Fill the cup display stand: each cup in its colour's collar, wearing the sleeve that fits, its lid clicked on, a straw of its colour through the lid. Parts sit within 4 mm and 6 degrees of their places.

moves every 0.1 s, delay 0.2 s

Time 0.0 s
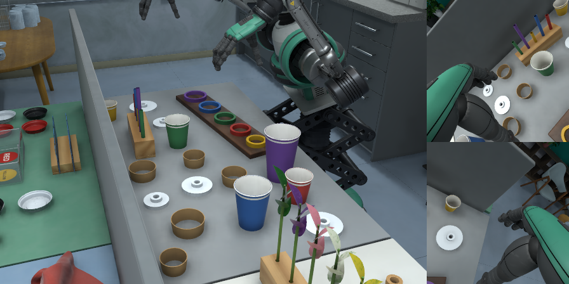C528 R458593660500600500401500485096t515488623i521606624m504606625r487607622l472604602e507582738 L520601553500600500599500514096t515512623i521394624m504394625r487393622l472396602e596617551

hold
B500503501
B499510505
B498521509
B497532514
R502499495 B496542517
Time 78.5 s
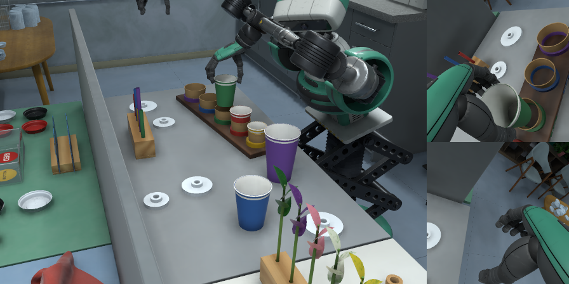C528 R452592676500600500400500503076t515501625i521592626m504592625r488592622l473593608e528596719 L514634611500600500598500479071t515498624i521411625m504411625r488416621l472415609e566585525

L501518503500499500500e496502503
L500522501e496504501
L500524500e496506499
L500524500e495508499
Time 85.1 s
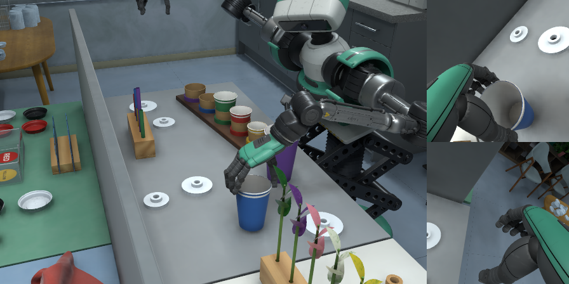C528 R452592676500600500400500503076t515501625i521592626m504592625r488592622l473593608e528596719 L526647476501600500600499506082t515502625i521404626m504405626r488409621l472408608e629619496

L493473544500504500500
L492477550500505500500
L492480552500505500500
L492484553500505500500
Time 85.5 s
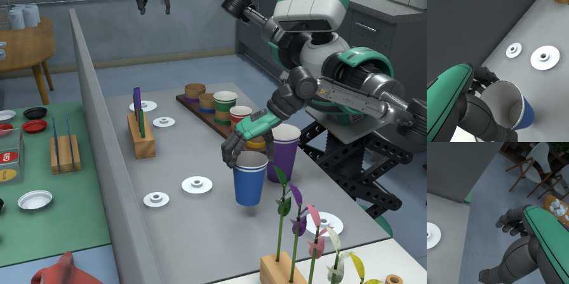C528 R452592676500600500400500503076t515501625i521592626m504592625r488592622l473593608e528596719 L524635488500600500600500502082t515502625i521404626m504405626r488409621l472408608e626617495

L492486553501505500500
L491487554501505500500e481489499
Re501498500 L491488554500505500500e479486500
L492488555500505500500e477485501
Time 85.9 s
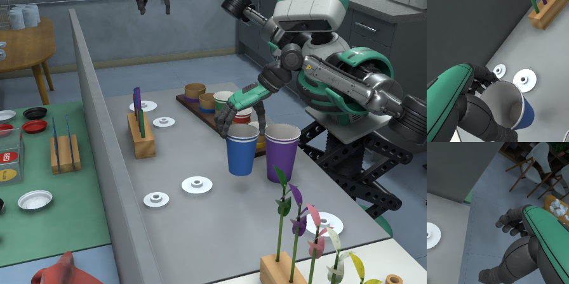C528 R452592676500600500400500503076t515501625i521592626m504592625r488592622l473593608e528596719 L521628510499600499600501495082t515502625i521404626m504405626r488409621l472408608e620615495

L492491554500505500500e474488502
L491490554501506500500e472485504
L491491554501506500500
L491491555500505500500
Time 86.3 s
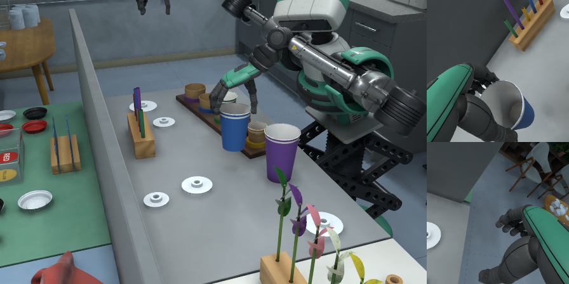C528 R452592676500600500400500503076t515501625i521592626m504592625r488592622l473593608e528595719 L517623532500600499599500488082t515501625i521405626m504405626r488409621l472408608e611609495

L491492556500505500500
L491492555500505500500e467480513
L491492554501505500500
L492492555501505501500
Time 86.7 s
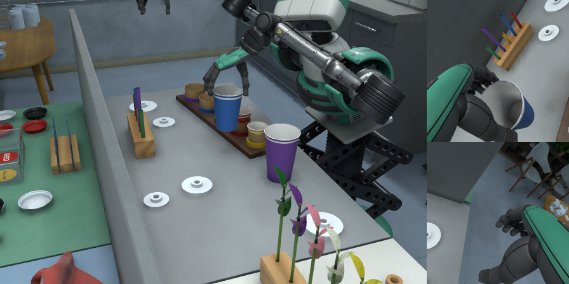C528 R452592676500600500400500503076t515501625i521592626m504592625r488592622l473593608e528596719 L514620555500600499598500480081t515501625i521405626m504405626r488409621l472408608e597603498

L492493555500505501500
L491492554500505500500
L491492555500506500500e467482529
L492493555501506500500e471480532
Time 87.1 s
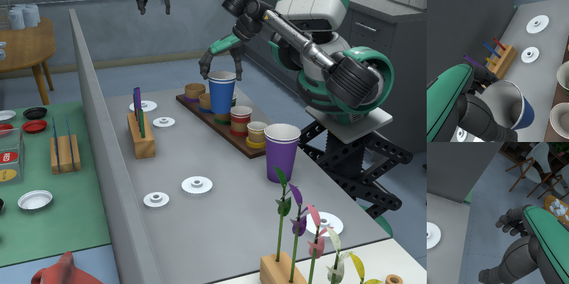C528 R452592676500600500400500503076t515501625i521592626m504592625r488592622l473593608e528595719 L510617578500600500596500473081t515501625i521405626m504405626r488409621l472408608e582595506

L492494555501505501500e471484534
L491495555501505501500e471487537
L491499555500505500500e472490539
L492505554500505500500e475493539
